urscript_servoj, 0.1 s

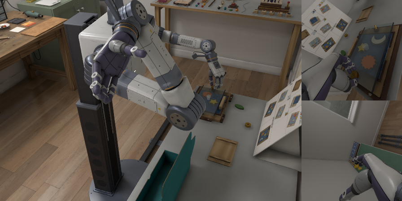R joints 79 13 14 131 108 107 -96, 301 -533 645, 66 -75 5, -62 -58 -53, 96, tips 15 -12 123, 21 106 124, 4 106 125, -13 107 122, -28 104 102. L joints -16 58 7 108 79 -59 -39, 420 386 53, -1 1 -100, -72 70 1, 19, tips 16 -29 124, 24 -63 125, 6 -62 125, -10 -41 58, -21 -40 53. Torso joints 720. Base. Camera 524 -985 940, -27 76 -59, 95 31 -3
servoj([1.3823, 0.2251, 0.2457, 2.2897, 1.8825, 1.8635, -1.6690]) # right
rq_move(0) # right
set_thumb([0.015, -0.012, 0.123]) # right
set_index([0.021, 0.106, 0.124]) # right
set_middle([0.004, 0.106, 0.125]) # right
set_ring([-0.013, 0.107, 0.122]) # right
set_little([-0.028, 0.104, 0.102]) # right
servoj([-0.2810, 1.0111, 0.1231, 1.8845, 1.3775, -1.0380, -0.6764]) # left
rq_move(205) # left
set_thumb([0.016, -0.029, 0.124]) # left
set_index([0.024, -0.063, 0.125]) # left
set_middle([0.006, -0.062, 0.125]) # left
set_ring([-0.010, -0.041, 0.058]) # left
set_little([-0.021, -0.040, 0.053]) # left
set_torso([0.720])
set_base([0.000, 0.000, 0.0000])

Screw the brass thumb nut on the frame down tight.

servoj([1.3852, 0.2254, 0.2448, 2.2896, 1.8813, 1.8647, -1.6714]) # right
servoj([-0.1366, 1.0329, 0.0224, 1.7626, 1.5683, -1.1893, -1.0472]) # left
rq_move(244) # left
set_thumb([0.017, -0.045, 0.119]) # left
set_index([0.023, -0.054, 0.122]) # left
set_middle([0.005, -0.055, 0.122]) # left
set_ring([-0.010, -0.041, 0.057]) # left
set_little([-0.021, -0.041, 0.051]) # left
set_base([0.000, 0.000, 0.0003])
